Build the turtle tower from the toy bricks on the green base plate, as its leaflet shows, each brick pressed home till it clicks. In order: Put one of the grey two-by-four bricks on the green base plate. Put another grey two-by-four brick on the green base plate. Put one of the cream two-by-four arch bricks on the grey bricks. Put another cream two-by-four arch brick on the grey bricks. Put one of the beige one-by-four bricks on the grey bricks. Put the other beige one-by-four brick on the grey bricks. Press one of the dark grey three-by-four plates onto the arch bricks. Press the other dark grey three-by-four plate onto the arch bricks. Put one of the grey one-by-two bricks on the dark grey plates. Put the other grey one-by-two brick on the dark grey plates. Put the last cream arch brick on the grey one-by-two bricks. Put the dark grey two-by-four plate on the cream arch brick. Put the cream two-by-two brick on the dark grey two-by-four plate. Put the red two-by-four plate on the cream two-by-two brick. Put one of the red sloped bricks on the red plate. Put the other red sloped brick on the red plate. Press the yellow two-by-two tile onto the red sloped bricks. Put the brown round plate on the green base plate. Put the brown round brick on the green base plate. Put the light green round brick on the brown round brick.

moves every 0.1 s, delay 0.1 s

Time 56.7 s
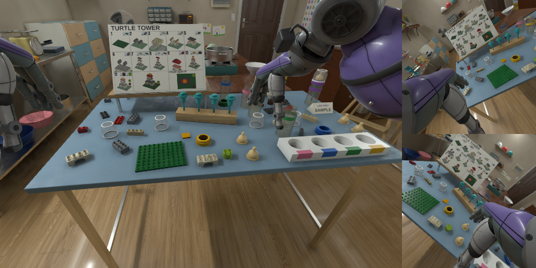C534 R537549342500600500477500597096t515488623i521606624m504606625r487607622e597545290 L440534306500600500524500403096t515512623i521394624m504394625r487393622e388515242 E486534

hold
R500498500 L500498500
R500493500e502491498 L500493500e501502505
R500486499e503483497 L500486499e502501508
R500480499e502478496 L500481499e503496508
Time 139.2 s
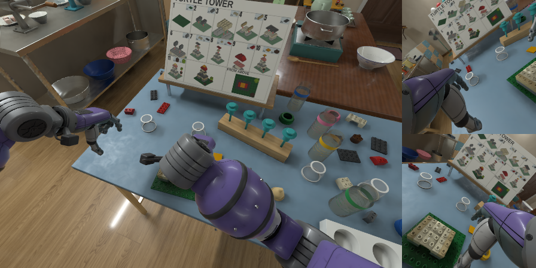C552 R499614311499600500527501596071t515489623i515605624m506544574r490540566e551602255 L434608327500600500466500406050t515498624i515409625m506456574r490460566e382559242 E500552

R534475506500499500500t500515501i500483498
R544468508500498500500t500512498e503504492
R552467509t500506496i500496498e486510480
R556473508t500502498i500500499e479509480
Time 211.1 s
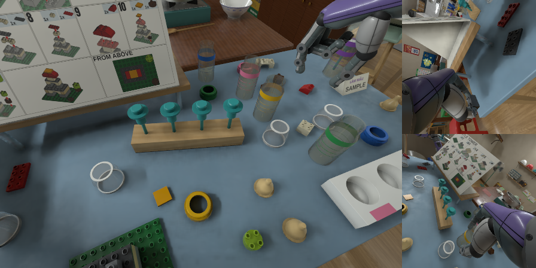C552 R551545315500600500425500566027t515518625i515575626m506544574r490540566e617536258 L346578329476587544411499454014t515474624i515433625m507456564r490458557e380548245 E500552

L517479494501493499500
L509489497
L502497500
hold
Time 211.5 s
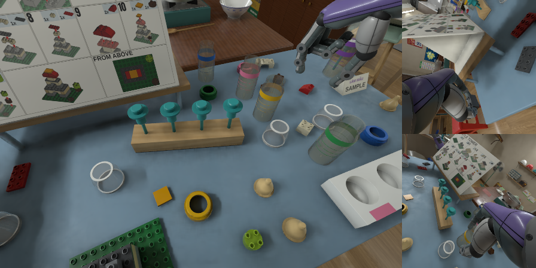C552 R551546315500600500425500566027t515518625i515575626m506544574r490540566e616536258 L351572328474587543415500448015t515474624i515433625m507455563r490458556e378548238 E500552

L500500500
R500499500 L500499499
R500495500e499498501 L500495500e500495500
R500489500e497495502 L500488500e501491502
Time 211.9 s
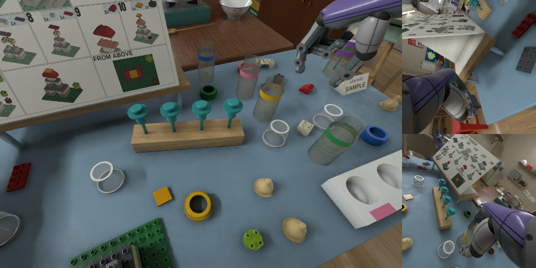C552 R551545316500600500425500566027t515518625i515575626m506544574r490540566e616536259 L351572328474587543414500448015t515474624i515433625m507455563r490458556e378547238 E500552

R500482499e496490502 L500481500e502487503
R500477499e495487504 L500478500e503485504
R500475500501500500500e494486505 L500475500e502482504
R500478501e495485503 L500478500e502483503
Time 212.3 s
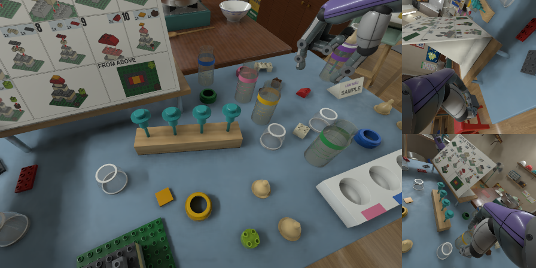C552 R551544317500600500425500566027t515518625i515575626m506544574r490540566e614538262 L351570329474586543414501448015t515474624i515433625m507455563r490458556e379547241 E500552

R500481500e496484502 L500481500e502483502
R500481500e497484501 L500481500e502483502
R500480500e497484502 L500480500e502483502
R500482500e497484501 L500483500e502484501
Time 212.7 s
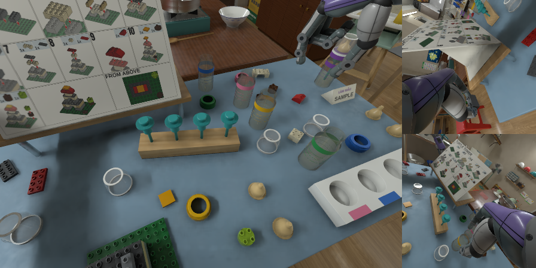C552 R551543319500600501425499566027t515518625i515575626m506544574r490540566e613539264 L351569331474586543414501448015t515474624i515433625m506455563r490458556e379548244 E500552

R500482500e497483501 L500482500e502483501
R500481500e497483500 L500481500e502483501
R500480500e497483501 L500479500e502482502
R500481500e497483500 L500481500e502482501
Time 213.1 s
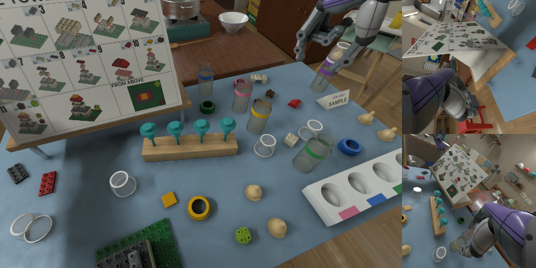C552 R551542320500600501425499566027t515518625i515575626m506544574r490540566e612540266 L351569333474587543414500448015t515474624i515433625m507455563r490458556e380548246 E500552

R500479500e497481500 L500480501e502481501
R500481500e498482500 L500481500e502482501
R500483500e497484500 L500482500e502483501
R500483500e497484499 L500482500e503483501
